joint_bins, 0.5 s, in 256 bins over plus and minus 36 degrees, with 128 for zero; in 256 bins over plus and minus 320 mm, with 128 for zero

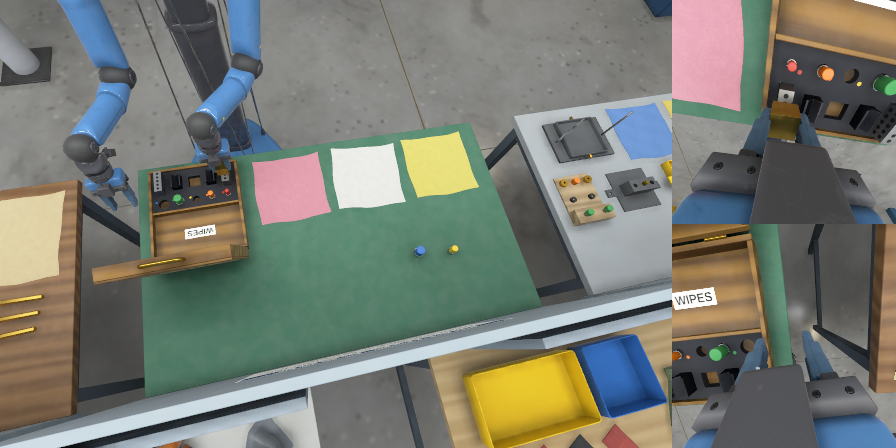R joints 9 6 105 4 -94 -13, 529 -272 116, 30 3 -95, 8 -100 0, 51. L joints -27 10 102 0 -112 28, 441 31 112, 0 1 -100, 1 -100 -1, 38. Torso joints 801. Base. Camera 1067 222 1166, -32 13 -94, 20 98 7

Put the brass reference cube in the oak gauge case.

140 131 125 133 129 116 137 92 152 89 128 143 165 75 128 128 128 128
